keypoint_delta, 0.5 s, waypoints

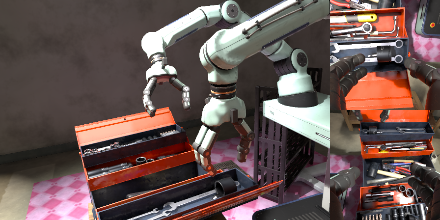R -9 288 895, 15 73 -67, -97 -2 -24, 100, tips 0 -62 177, 15 60 178, -15 61 178. L 128 360 627, 1 100 1, 92 -2 39, 77, tips 0 51 177, 15 -49 178, -15 -49 178. Camera 618, -3 31 95, 100 8 0

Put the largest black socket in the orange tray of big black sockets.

R500510483496489478483496502t500500500i500500500m500500500 L500500500504500502496500499t500500500i500500500m500500500
